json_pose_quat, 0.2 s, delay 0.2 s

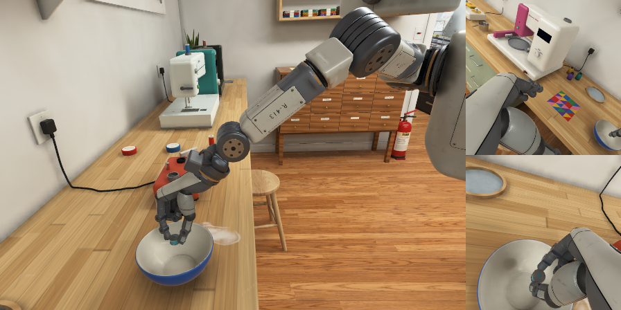R 596 -382 85, 27 13 -95, 41 -91 0, 8, tips 16 29 125, 16 61 126, 7 43 70, -10 41 62, -21 40 56. L 445 79 376, 21 -79 -57, -97 -26 1, 96, tips 15 12 123, 21 -106 124, 4 -106 125, -13 -107 122, -28 -104 102. Camera 788 16 445, -61 -68 -42, -73 68 -4
{"right": {"position": [0.596, -0.382, 0.085], "rotation": [0.035, -0.966, -0.209, -0.148], "gripper": 0.008, "thumb": [0.016, 0.029, 0.125], "index": [0.016, 0.061, 0.126], "middle": [0.007, 0.043, 0.070], "ring": [-0.010, 0.041, 0.062], "little": [-0.021, 0.040, 0.056]}, "left": {"position": [0.445, 0.079, 0.376], "rotation": [0.284, 0.704, -0.539, 0.366], "gripper": 0.096, "thumb": [0.015, 0.012, 0.123], "index": [0.021, -0.106, 0.124], "middle": [0.004, -0.106, 0.125], "ring": [-0.013, -0.107, 0.122], "little": [-0.028, -0.104, 0.102]}}

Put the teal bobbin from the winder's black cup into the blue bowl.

{"right": {"position": [0.602, -0.378, 0.035], "rotation": [0.034, -0.966, -0.208, -0.148], "gripper": 0.007, "thumb": [0.015, 0.030, 0.124], "index": [0.016, 0.060, 0.125], "middle": [0.007, 0.044, 0.071], "ring": [-0.010, 0.041, 0.064], "little": [-0.021, 0.039, 0.058]}}
